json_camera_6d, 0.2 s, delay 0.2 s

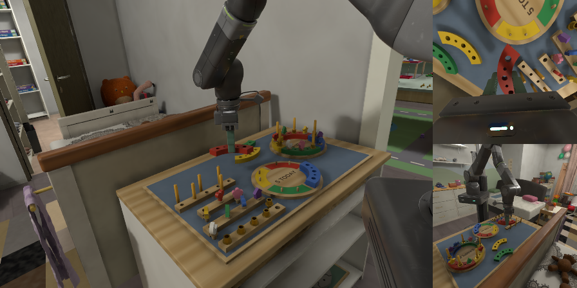R 47 6 818, 8 92 39, -3 39 -92, 31. Base. Camera 439, -9 -92 -39
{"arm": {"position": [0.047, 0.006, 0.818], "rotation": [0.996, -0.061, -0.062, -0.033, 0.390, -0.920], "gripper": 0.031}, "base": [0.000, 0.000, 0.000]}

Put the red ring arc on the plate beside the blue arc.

{"arm": {"position": [0.142, 0.006, 0.833], "rotation": [0.994, -0.050, -0.102, -0.074, 0.393, -0.916], "gripper": 0.000}, "base": [0.000, 0.000, 0.000]}
